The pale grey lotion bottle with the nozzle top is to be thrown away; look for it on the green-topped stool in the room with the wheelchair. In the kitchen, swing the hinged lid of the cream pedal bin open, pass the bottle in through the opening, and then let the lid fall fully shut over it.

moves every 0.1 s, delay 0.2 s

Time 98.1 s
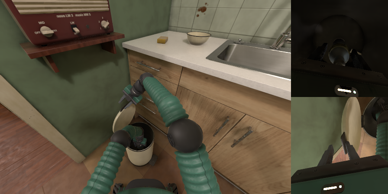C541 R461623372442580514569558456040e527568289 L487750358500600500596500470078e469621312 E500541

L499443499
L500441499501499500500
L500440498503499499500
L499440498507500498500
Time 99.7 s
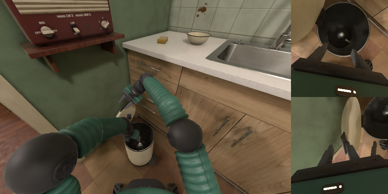C541 R461623372442580514569558456040e527568289 L476668336507597524596500471078e454549265 E500541

L468488449489500503500
L468488450489500503500
L472489456490500503500
L479491467492500503500
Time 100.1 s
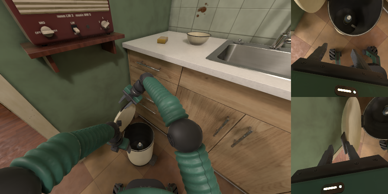C541 R461623372442580514569558456040e527568289 L463663316503599511596500471078e451545249 E500541

L487494479494500502500
L494496491
hold
L500499500
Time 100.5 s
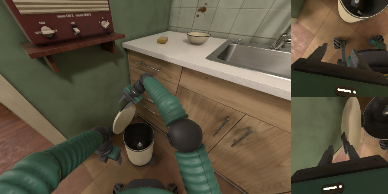C541 R461623373442580514569558456040e527568289 L454660302500600501596500471078e450544239 E500541

hold
hold
hold
R509503493500500499500
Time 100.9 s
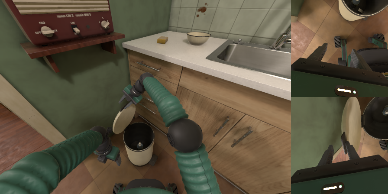C541 R461623373442580514569558456040e527568289 L453660301500600500596500471078e450544239 E500541

R519508488501500499500e505484485
R524512484e509481481
R526516483501501500500
R531517479503501502500
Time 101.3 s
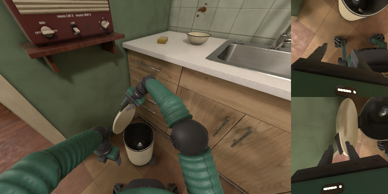C541 R466626370442580515569558457040e528565286 L453660301500600500596500471078e450544239 E500541

R538517476504501504500
R541519474504501505500
R541523474504501504535
R539529474504501504500
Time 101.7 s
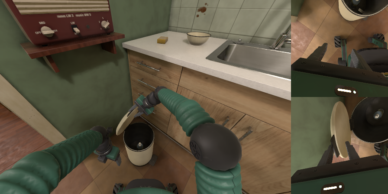C541 R479633361439576520566563459040e536556277 L453660301500600500596500471078e450544239 E500541

R537533476503500503500
R534537478503500503500
R531540480503501503500
R526543483503501504500
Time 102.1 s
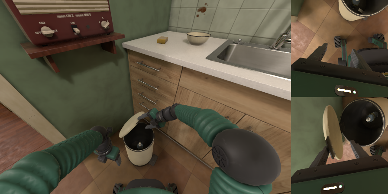C541 R495646351435571525561569462075e544552270 L453660301500600500596500471078e450544239 E500541

R521545486504501504500
R518544488504501503500
R517540489503501502515
R520530487503500502500e512516521
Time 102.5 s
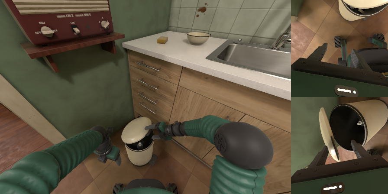C541 R506665344431566530556575464075e551555277 L453660301500600500596500471078e450544239 E500541

R524520484502500502500
R524511484502500502500
R520506487
R512502492
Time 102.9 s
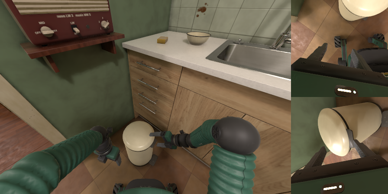C541 R514677339429562533553578467090e556562286 L453660301500600500596500471078e450544239 E500541

hold
hold
hold
hold
R509496493500499498500
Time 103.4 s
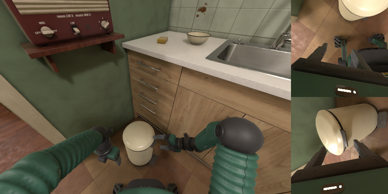C541 R519678336428561533552579467090e560563286 L453660301500600500596500471078e450544239 E500541

R519494486499498496500
R529491478499497493500
R533490475498496492500
R530491477498496493500
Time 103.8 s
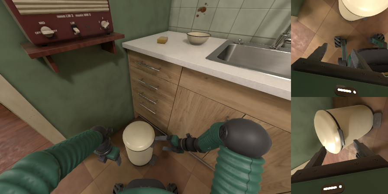C541 R524677332430564532556576468090e560561284 L453660301500600500596500471078e450544239 E500541

R522494483499497495500
R512497491499498497500
hold
hold
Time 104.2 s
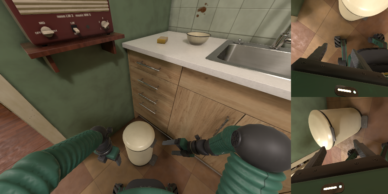C541 R535674324435571528564571470090e561556276 L453660301500600500596500471078e450544239 E500541

hold
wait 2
R499498499
hold
hold
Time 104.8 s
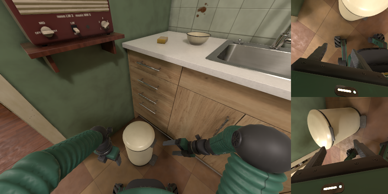C541 R535674324435571527565570470090e561555275 L453660301500600500596500471078e450544239 E500541

hold
hold
hold
hold
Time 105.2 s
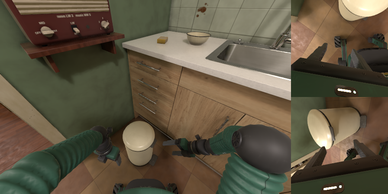C541 R535674324435571527565570470090e560555275 L453660301500600500596500471078e450544239 E500541

hold
hold
hold
hold
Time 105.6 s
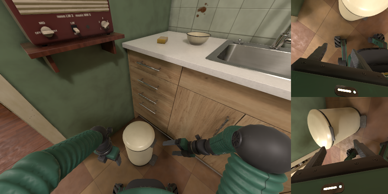C541 R535674324435571527565570470090e560555275 L453660301500600500596500471078e450544239 E500541

done
